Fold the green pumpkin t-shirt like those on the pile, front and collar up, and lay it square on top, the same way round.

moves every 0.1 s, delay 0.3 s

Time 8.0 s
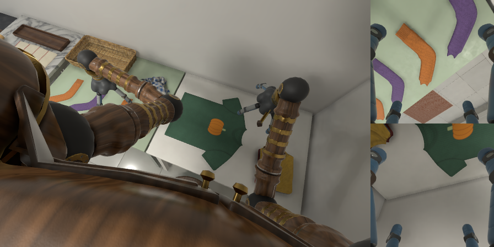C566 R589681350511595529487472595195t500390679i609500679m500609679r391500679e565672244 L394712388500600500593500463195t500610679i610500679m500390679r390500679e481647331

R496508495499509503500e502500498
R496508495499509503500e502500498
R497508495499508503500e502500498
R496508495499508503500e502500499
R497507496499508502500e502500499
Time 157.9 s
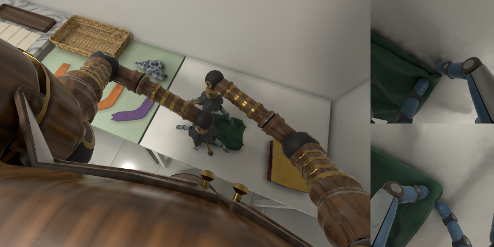C566 R530724366501600491547507588028t500477678i645500659m500525679r354500657e595643291 L519724327506600506454508412027t500524679i646500657m500477677r354500658e424623360

R501503499t500496502
Lm499495503
Rt500496502
hold
R501502499501500499500 Lm500494503
Rt500500502m500497500 Lt500497500m500499502
R501503498t500503501m500495500 Lt500495500m500502501
R501503497500500499500t500504500 L500502501t500495500m500503501
R501503497t500499500m500495500 L500503501500500501500t500495500m500498501
R501502498500500499500m500495500 L500503501501500500500t500495500
R501502497m500495500 L500502500t500495500
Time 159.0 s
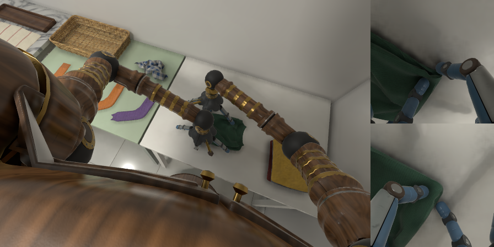C566 R530724366502600492547507588026t500477679i645500659m500523679r354500657e595643291 L520724327506600506454508412025t500523679i646500657m500478678r354500658e424623360

R501503497500500500500m500494499 L499501501t500495500
R501503496m500494499 L500501501500500501500t500494500
Rm500494500 L500502501501500501500t500494499
R500502497499500499500m500495500 L500502502t500494499
R500502497m500494500 L500502502501500500500t500494499
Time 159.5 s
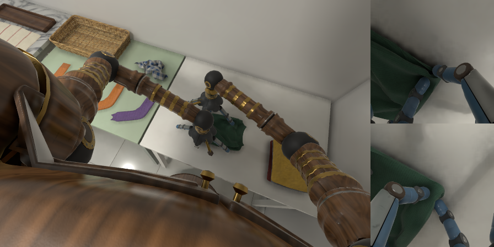C566 R530724365502600491547507588017t500480677i645500659m500517679r354500657e594643291 L520725328507600507454509412014t500515679i646500657m501481677r354500658e423623360

R500502497m500492500 Lt500495500
Rm500492501 L500502500t500495501
Rt500498501m500492499 Lt500491496i497500503m499508497r502500502
Rt500507497i499500500m500484489r503500503 Lt500483488i493500506m499521489r508500506
Rt500516491i496500503m500471478r507500506 Lt500477482i492500506m499530481
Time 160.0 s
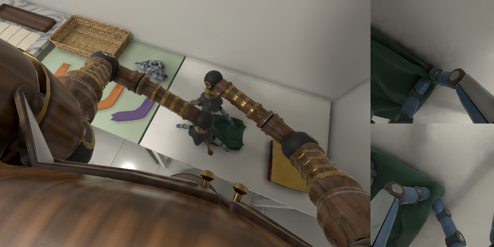C566 R530725364502599489547508588009t500480677i645500659m500509681r354500657e594643291 L520725329507599508453511412005t500506679i646500657m501481676r354500658e424623360

R501503498t500522487i493500506m500465471r507500506 Li492500506r508500506
Ri494500505m500466473r508500506 Lt500477483i492500506r508500506
R501502499i495500504r508500506 Li492500505r508500505
Ri495500503m500466473r508500506 Li492500505r508500505
R502500499i496500503r508500505 L501499499i492500505r508500505
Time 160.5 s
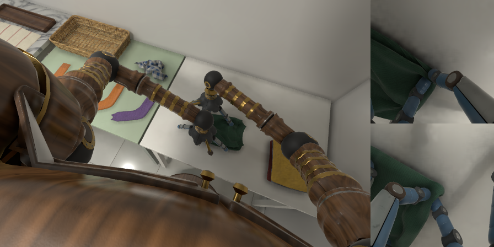C566 R529725364502599489547508588001t500482676i637500665m500503679r360500662e594643291 L520725329507599509453511412000t500503679i638500664m501484675r362500664e424623360

R503498499i497500502r508500505 L501497499i492500505r508500505
R503495499i495500503r508500505 L502494498i492500505r508500505
R504492499500500501500i498500501r508500505 L503491498i491500504r509500504
R504489499i498500501 L504489497i493500504r507500503
R504488498i497500502r503500501 L504489497i495500502
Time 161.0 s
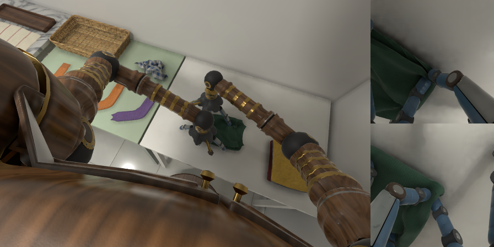C566 R530724364502599489547508588000t500483676i631500670m500503679r370500670e594643291 L520724329507599509453511412000t500503678i627500671m501484675r374500671e424623360

R505488498i496500502r501500500 L504488497
R504488499r501500500 L504488497
R504489499r503500501 L504489497
R503490499500499501500i497500501r504500502 L503490498
R503492499i496500502r504500501 L503492498
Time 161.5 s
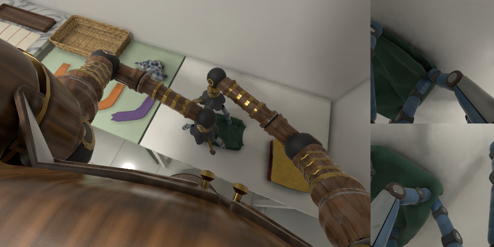C566 R532719363501599489547509588000t500483676i625500673m500503679r379500675e597643290 L522719328506599508453510412000t500503678i615500677m501484675r384500676e425621361

R502494499i496500502 L502494498
R502496498i496500502 L501496498
Le504497503
hold
Ri498500500
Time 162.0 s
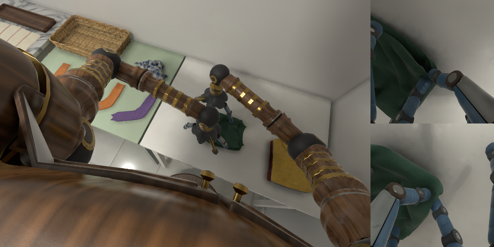C566 R533715363501599490546509588000t500483676i620500675m500503679r384500677e599642290 L523714327506599508453510412000t500503678i615500677m501484675r384500677e426621362

hold
Ri499500500
R500499499
R501496499e502495504 L502497498
R503493499 L503493497500500501500
R505490499 L504491497
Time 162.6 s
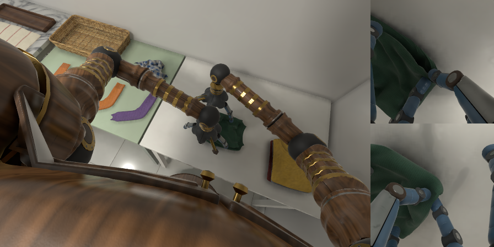C566 R533714363501599489546509588000t500483676i615500677m500503679r385500677e599642289 L523713327506599509453510412000t500503678i615500677m501484675r384500677e427620362

R506489499500500501500 L505491497
R507488499 L506489497501500501500
R507487499 L506488496
R507486499501501501500 L507487496500499501500
R507485499 L507487496
